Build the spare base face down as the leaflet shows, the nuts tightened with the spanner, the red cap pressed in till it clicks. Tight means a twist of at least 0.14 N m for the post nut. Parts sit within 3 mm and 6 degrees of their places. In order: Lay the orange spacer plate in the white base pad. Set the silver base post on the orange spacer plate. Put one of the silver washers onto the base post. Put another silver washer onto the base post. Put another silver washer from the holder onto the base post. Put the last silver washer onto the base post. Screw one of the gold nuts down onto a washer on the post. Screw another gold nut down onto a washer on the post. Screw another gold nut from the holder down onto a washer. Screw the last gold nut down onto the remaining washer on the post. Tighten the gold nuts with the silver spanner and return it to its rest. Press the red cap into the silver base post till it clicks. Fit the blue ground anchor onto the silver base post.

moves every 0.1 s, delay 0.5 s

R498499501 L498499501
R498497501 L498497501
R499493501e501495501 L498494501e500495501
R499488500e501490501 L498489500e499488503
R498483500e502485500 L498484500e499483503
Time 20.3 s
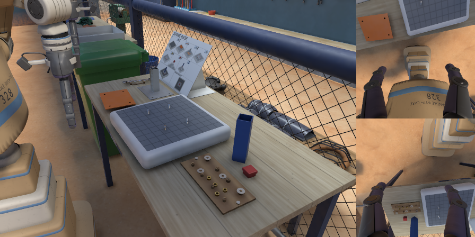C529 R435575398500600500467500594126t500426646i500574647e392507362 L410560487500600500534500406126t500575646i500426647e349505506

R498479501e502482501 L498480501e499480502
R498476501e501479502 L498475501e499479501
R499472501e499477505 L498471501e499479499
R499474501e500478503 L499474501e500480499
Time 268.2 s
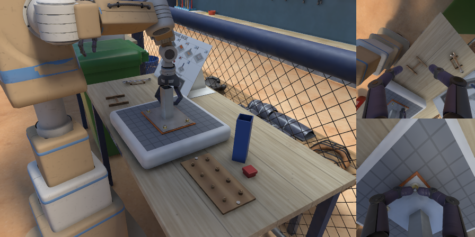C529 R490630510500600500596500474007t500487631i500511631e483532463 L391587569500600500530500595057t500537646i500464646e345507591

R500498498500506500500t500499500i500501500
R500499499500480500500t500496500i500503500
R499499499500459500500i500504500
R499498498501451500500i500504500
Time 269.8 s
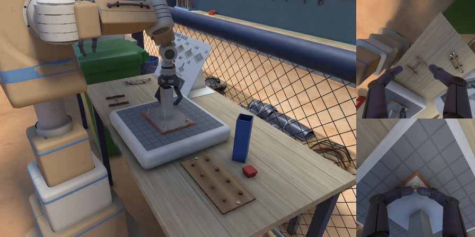C529 R490630510500600499596500473007t500487631i500511631e483532464 L391587569500600500530500595057t500537646i500464646e345507591

R499499498500510500500
hold
hold
hold
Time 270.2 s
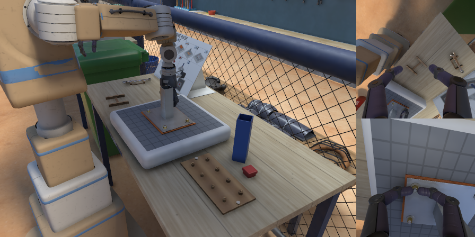C529 R490630510500600500544500410008t500487630i500511631e484537462 L391587569500600500530500595057t500537646i500464646e345507591

R499499498500500500500
Rt500503498i500495497
Rt500499500i500499500
R500492498t500498500i500502500
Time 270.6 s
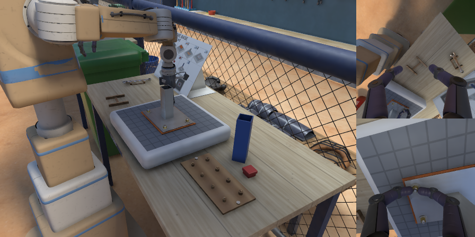C529 R490630510500600500529500404008t500487631i500512631e484538462 L391587569500600500530500595057t500537646i500464646e345507591

R500480498t500495500i500505500
R504471494t500494500i500507500e508475497
R512465486t500496500e513466489
R518463477e517466480
R522460469e518464473
R520461462e518466467
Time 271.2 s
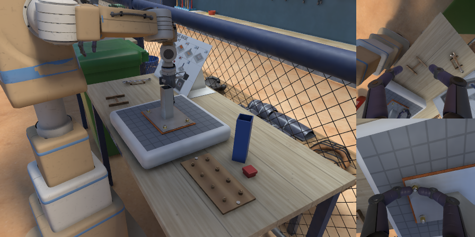C529 R490629510500600500529500404009t500486630i500512631e484537462 L391587569500600500530500595057t500537646i500464646e345507591

R511464456e517468460
R500469450e515473455
R491474447e511476454
R485478446e507477452
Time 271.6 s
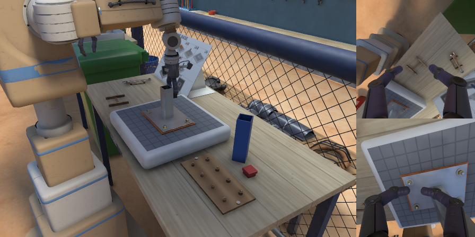C529 R495615506500600500529500404021t500481630i500518631e490524456 L391587569500600500530500595057t500537646i500464646e345507591

R482480445e504482452
R482480446e501487452
R483480447e495484454
R486484455e493486461
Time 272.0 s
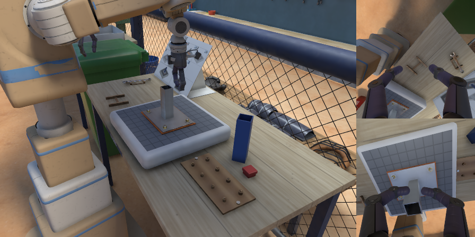C529 R500600487500600501529500404021t500481630i500518631e499510437 L391587569500600499530500595057t500537646i500464646e345507591

R488487465
R492492478
R497496490
hold
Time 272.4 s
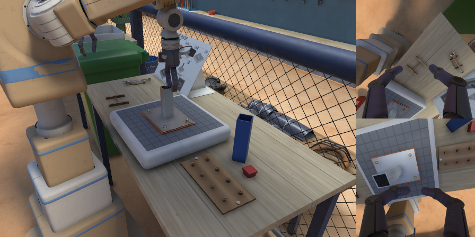C529 R492590461500600501529501404021t500481630i500519631e500499409 L391587569500600500530500595057t500537646i500464646e345507591

hold
hold
hold
hold
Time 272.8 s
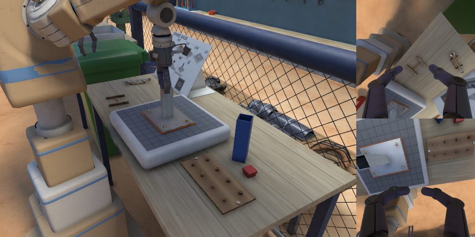C529 R488586448500600501529501404021t500481630i500519631e499498399 L391587569500600500530500595057t500537646i500464646e345507591

R498498500
hold
R499499500
hold
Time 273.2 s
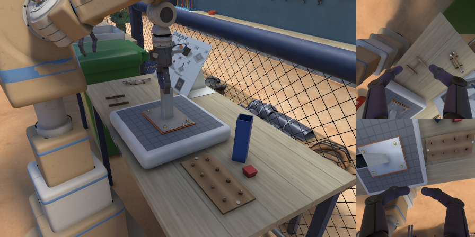C529 R489586448500600500529500404021t500481630i500519631e499498399 L391587569500600500530500595057t500537646i500464646e345507591

hold
B500500499
B502496493
B505489480
B507481465
B509474453
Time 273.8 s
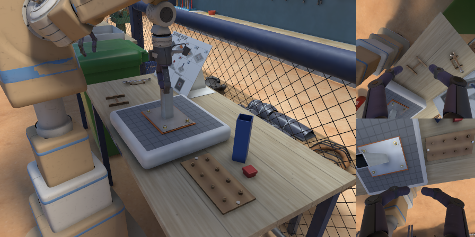C529 R488586448500600500529500404021t500481630i500519631e499497399 L391587569500600500530500595057t500537646i500464646e345507591

B512468442
R499499498500499500500 B513463434
B513461430
B514459427
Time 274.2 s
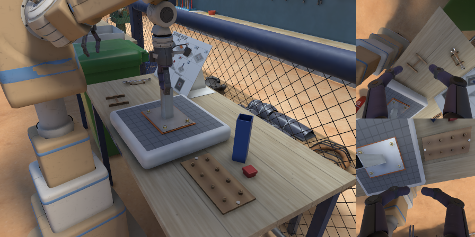C529 R490585443500600500525500403021t500481630i500519631e499497395 L398587567501600499534500594057t500537646i500464646e350507591

B514461429
B513463433
B512467441
B510473452
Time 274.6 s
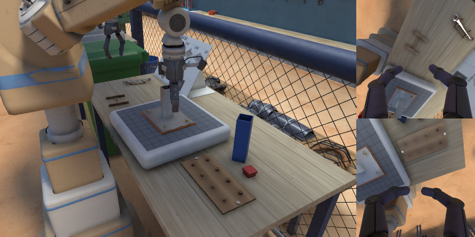C529 R499586411500600500504500400021t500481630i500519631e496497360 L435587551500600499553500585057t500537646i500464646e395507584

B507479463
B504488478
hold
hold
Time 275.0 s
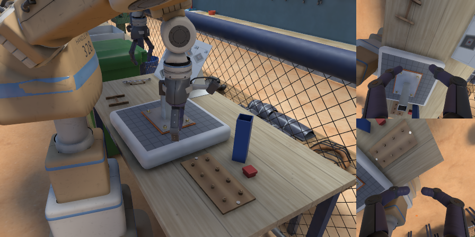C529 R501586382499600500486500401021t500481630i500519631e490497336 L463587532500600500568500574057t500537646i500464646e426507574

R499498502
hold
hold
hold
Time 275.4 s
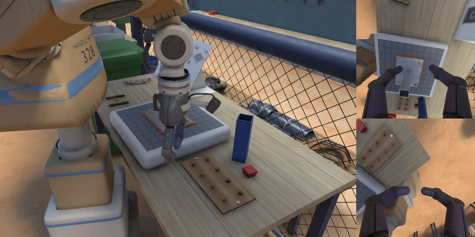C529 R499586366500600500477500403021t500481630i500519631e483497320 L476587519500600500574500567057t500537646i500464646e446507563

hold
hold
hold
hold
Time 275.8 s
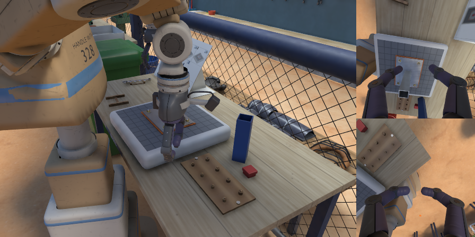C529 R499585367500600500477500403021t500481630i500519631e483497320 L476587520500600500574500567057t500537646i500464646e447507563

hold
hold
hold
L494505513500496500500t500494500i500506500e489501507
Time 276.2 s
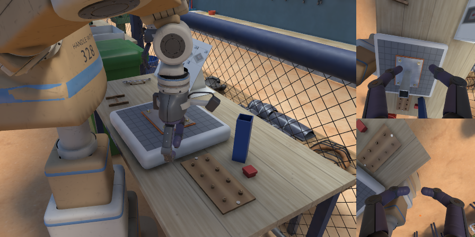C529 R499585367500600500477500403021t500481630i500519631e483497320 L476587520500600500574500567057t500537646i500464646e447507563

L488512528500491500500t500488500i500512500e476502513
L483518541500488500500t500488500e464504519
L480522548500485500500t500489500i500512500e458514521
L479523551500484500500t500496499i500506499e456523519
L479524551500484500500t500487496i500519494
L480524551501484500500t500497499i500504499
L479523551501484500500t500488497i500516495
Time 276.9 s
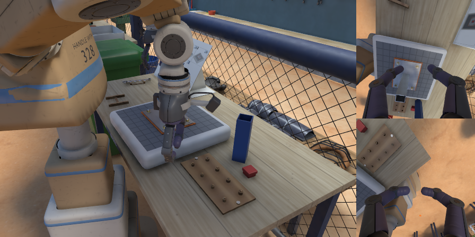C529 R499586367499600500477500403021t500481630i500519631e483497320 L473591528500600500568501573043t500529646i500470646e437508568

L478523553501483500500t500505502i500495503
L479523552501484500500t500504502i500493503
L479524553501484501500
L479524553501483500500
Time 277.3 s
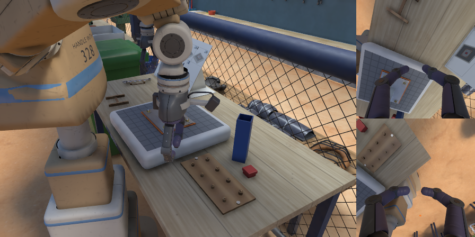C529 R499585367500600500477500403021t500481630i500519631e483497320 L464602550500600498549502587016t500518644i500485644e417520575

L479523553502483500500
L479523554502483500500
L479523552501484500500
L480523552501484500500
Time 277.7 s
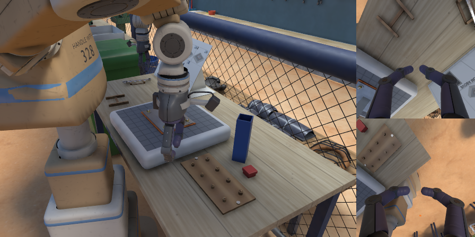C529 R499585367500600500477500403021t500481630i500519631e483497320 L456611570500600497529503596017t500518645i500485645e406526575

L481521552502484500500e532509499
L483520550502485499500e536522496
L486518538501488499500e535531493
L491512526501491499500
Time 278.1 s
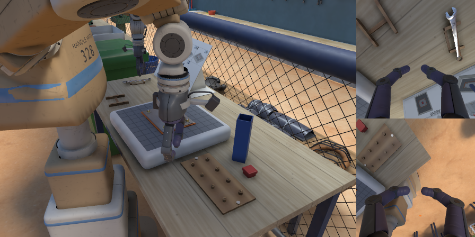C529 R499585368500600500477500403021t500481630i500519631e483497320 L445624596500600496501504600023t500520646i500480646e405528575

L496505513
hold
hold
hold
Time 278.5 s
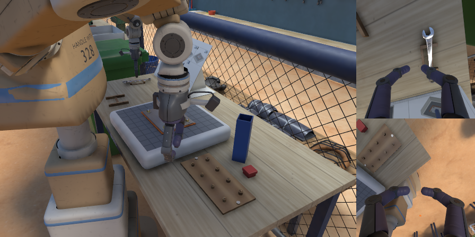C529 R499585368500600500477500403021t500481630i500519631e483497320 L437633616500600497480503598024t500520646i500480646e416533575

L500499499
hold
hold
L499498498
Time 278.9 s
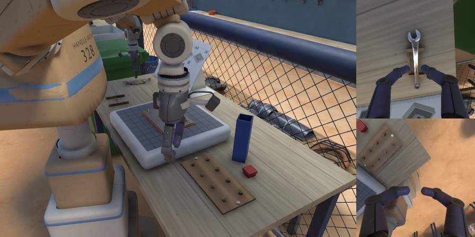C529 R499585368500600500477500403021t500481630i500519631e483497320 L435637623501600497472503596024t500520646i500480646e423541572

hold
hold
hold
L501507499500499500500
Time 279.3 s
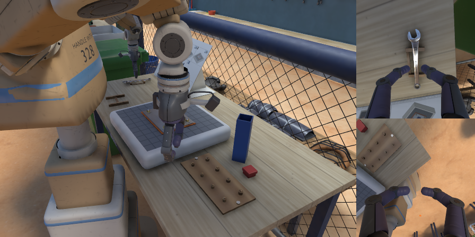C529 R499585368500600500477500403021t500481630i500519631e483497320 L435637623501600497472503596024t500520646i500480646e424542572

L502515499500498500500
L501516498
L500513498500499500500
L499507498
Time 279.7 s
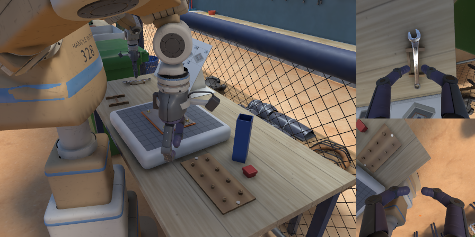C529 R499585368500600500477500403021t500481630i500519631e483497320 L435637623501600498472503596024t500520646i500480646e423541572

hold
hold
L499498499t500496500i500505500
hold
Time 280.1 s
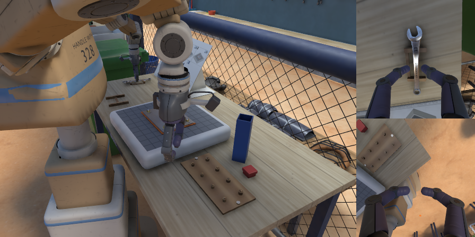C529 R499585368500600500477500403021t500481630i500519631e483497320 L436644623500600497470503595024t500520646i500480646e426550569

Lt500496500i500505500
Lt500496500i500505500
Lt500496500i500505500
Lt500496500i500505500
Lt500498499i500504498
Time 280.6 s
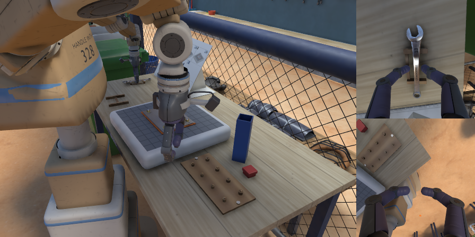C529 R499585367500600500477500403021t500481630i500519631e483497320 L436645623501600497470503595022t500519646i500480647e426551569

Lt500492496i500513494
Lt500485493i500522489
Lt500483492i500524488
hold
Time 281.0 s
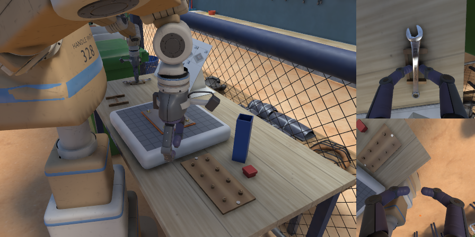C529 R499585368500600500477500403021t500481630i500519631e483497320 L436645623501600497470503595011t500514646i500486647e426552569

hold
hold
hold
L500497497
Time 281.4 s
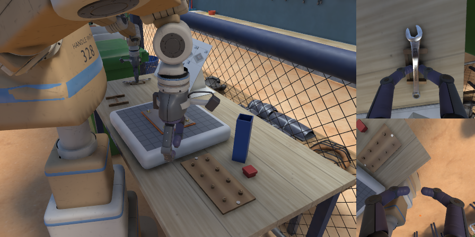C529 R499585368500600500477500403021t500481630i500519631e483497320 L436645623501600497470503595008t500513645i500488646e426552569

hold
L499497497
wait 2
L500496498
L500493499
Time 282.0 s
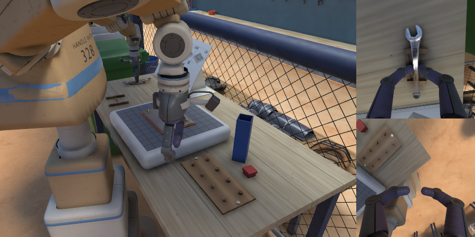C529 R499585368500600500477500403021t500481630i500519631e483497320 L436645623501600497470503595008t500513645i500488646e426551569

L499484499
L499477496500499500500
L502477483500495500500
L506481470500490500500
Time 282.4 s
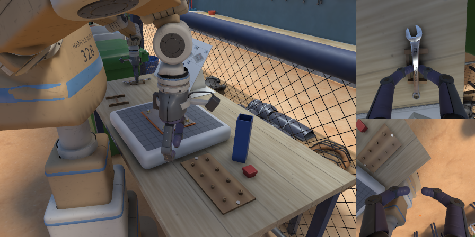C529 R499585368500600500477500403021t500481630i500519631e483497320 L436644623501600497470503595008t500513645i500488646e426550569

L510483460500487500500
L512486454500485500500
L513488452500485500500
L514489452499485500500
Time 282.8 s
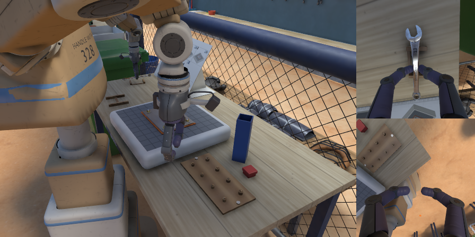C529 R499585368500600500477500403021t500481630i500519631e483497320 L436638622501600498469503595008t500513645i500488646e425544571

L514490452499484499500
L513490452499484499500
L512489453499484500500
L512489453499484500500
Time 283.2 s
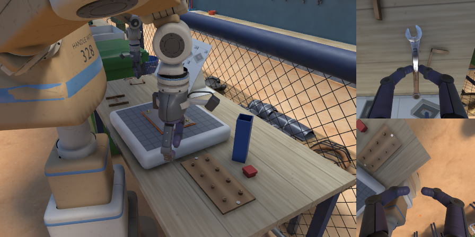C529 R499585367500600500477500403021t500481630i500519631e483497320 L441632605501600499450501587008t500513645i500488646e409531575

L513489452499484500500
L512490454499484500500
L513489453499484500500
L512490453499484500500
